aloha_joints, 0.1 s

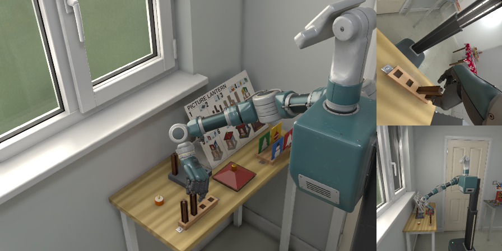R joints 62 13 -85 52 107 -90 -148, 500 18 114, 2 34 -94, -100 6 0, 23, tips 15 21 124, 15 74 126, 6 44 74, -9 40 66, -22 39 59. Torso joints 825. Base. Camera -240 871 1192, 54 -62 -57, -77 -64 -5
[1.086, 0.231, -1.492, 0.913, 1.868, -1.562, -2.591, 0.24, 0.015, 0.021, 0.124, 0.015, 0.074, 0.126, 0.006, 0.044, 0.074, -0.009, 0.040, 0.066, -0.022, 0.039, 0.059, 0.825, 0.000, 0.000, 0.000]

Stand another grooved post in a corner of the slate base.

[1.086, 0.229, -1.491, 0.907, 1.867, -1.563, -2.593, 0.23, 0.015, 0.020, 0.124, 0.015, 0.073, 0.126, 0.006, 0.044, 0.075, -0.009, 0.040, 0.066, -0.021, 0.039, 0.059, 0.825, 0.000, 0.000, 0.000]
